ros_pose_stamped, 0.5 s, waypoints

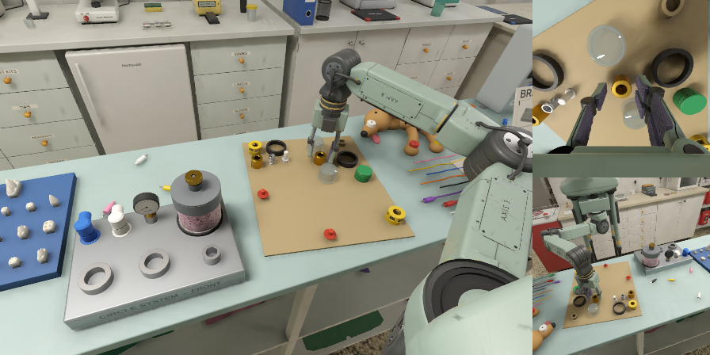R 760 -104 45, 0 0 -100, -49 -87 0, 46. Base. Camera 192 255 558, 68 -24 -69, -28 -96 5
pose: {position: {x: 0.7599, y: -0.1041, z: 0.0446}, orientation: {x: -0.967, y: 0.255, z: 0.001, w: 0.002}}
gripper: {position: 0.0464}
base: {forward: 0.0000, left: 0.0000, turn_left: 0.000}

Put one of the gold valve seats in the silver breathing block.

pose: {position: {x: 0.7600, y: -0.1042, z: 0.0445}, orientation: {x: -0.967, y: 0.255, z: 0.001, w: 0.002}}
gripper: {position: 0.0283}
